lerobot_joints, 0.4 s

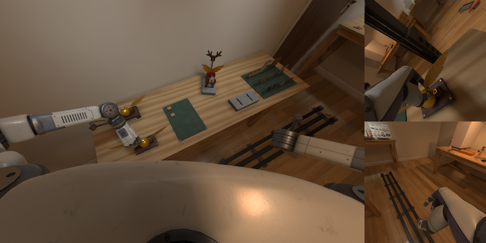R joints 42 82 -90 124 -156 92 7, 338 -499 126, 44 -20 -88, -43 -90 -1, 22, tips 15 21 124, 15 73 126, 7 43 74, -10 40 66, -22 39 59. L joints 51 67 -89 107 105 -67 -127, 311 270 75, 10 -18 -98, 87 50 0, 1, tips 16 -35 124, 17 -57 125, 6 -45 63, -10 -43 56, -22 -42 51. Torso joints 831. Base. Head 3 62. Camera 114 4 717, 47 3 -88, 5 -100 0
{"right_j1.pos": 42.1, "right_j2.pos": 81.9, "right_j3.pos": -89.6, "right_j4.pos": 123.8, "right_j5.pos": -156.0, "right_j6.pos": 92.2, "right_j7.pos": 7.0, "right_grip.pos": 23, "right_thumb_x.pos": 15.1, "right_thumb_y.pos": 21.0, "right_thumb_z.pos": 124.0, "right_index_x.pos": 15.3, "right_index_y.pos": 72.8, "right_index_z.pos": 125.7, "right_middle_x.pos": 6.6, "right_middle_y.pos": 43.4, "right_middle_z.pos": 73.7, "right_ring_x.pos": -10.1, "right_ring_y.pos": 40.2, "right_ring_z.pos": 65.9, "right_little_x.pos": -21.6, "right_little_y.pos": 39.1, "right_little_z.pos": 59.4, "left_j1.pos": 50.8, "left_j2.pos": 67.2, "left_j3.pos": -89.4, "left_j4.pos": 106.5, "left_j5.pos": 105.5, "left_j6.pos": -67.3, "left_j7.pos": -127.0, "left_grip.pos": 1, "left_thumb_x.pos": 15.7, "left_thumb_y.pos": -35.4, "left_thumb_z.pos": 124.0, "left_index_x.pos": 16.7, "left_index_y.pos": -57.3, "left_index_z.pos": 125.1, "left_middle_x.pos": 6.1, "left_middle_y.pos": -44.8, "left_middle_z.pos": 62.9, "left_ring_x.pos": -10.1, "left_ring_y.pos": -43.4, "left_ring_z.pos": 55.8, "left_little_x.pos": -22.0, "left_little_y.pos": -42.0, "left_little_z.pos": 51.0, "t1.pos": 831.1, "forward.pos": 0.0, "left.pos": 0.0, "turn_left.pos": 0.0, "pan.pos": 3.1, "tilt.pos": 61.9}

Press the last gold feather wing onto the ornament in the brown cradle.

{"right_j1.pos": 42.1, "right_j2.pos": 81.9, "right_j3.pos": -89.6, "right_j4.pos": 123.8, "right_j5.pos": -156.0, "right_j6.pos": 92.2, "right_j7.pos": 7.0, "right_grip.pos": 24, "right_thumb_x.pos": 15.2, "right_thumb_y.pos": 20.8, "right_thumb_z.pos": 124.0, "right_index_x.pos": 15.2, "right_index_y.pos": 72.5, "right_index_z.pos": 125.7, "right_middle_x.pos": 6.6, "right_middle_y.pos": 43.4, "right_middle_z.pos": 73.9, "right_ring_x.pos": -10.1, "right_ring_y.pos": 40.2, "right_ring_z.pos": 65.9, "right_little_x.pos": -21.2, "right_little_y.pos": 39.2, "right_little_z.pos": 58.8, "left_j1.pos": 50.0, "left_j2.pos": 66.3, "left_j3.pos": -89.5, "left_j4.pos": 105.2, "left_j5.pos": 105.2, "left_j6.pos": -66.9, "left_j7.pos": -127.6, "left_grip.pos": 0, "left_thumb_x.pos": 17.3, "left_thumb_y.pos": -46.3, "left_thumb_z.pos": 120.7, "left_index_x.pos": 18.2, "left_index_y.pos": -46.3, "left_index_z.pos": 121.2, "left_middle_x.pos": 6.0, "left_middle_y.pos": -44.3, "left_middle_z.pos": 63.1, "left_ring_x.pos": -10.4, "left_ring_y.pos": -42.8, "left_ring_z.pos": 55.9, "left_little_x.pos": -21.6, "left_little_y.pos": -42.0, "left_little_z.pos": 51.1, "t1.pos": 831.1, "forward.pos": 0.1, "left.pos": -0.1, "turn_left.pos": 0.0, "pan.pos": 3.0, "tilt.pos": 61.8}
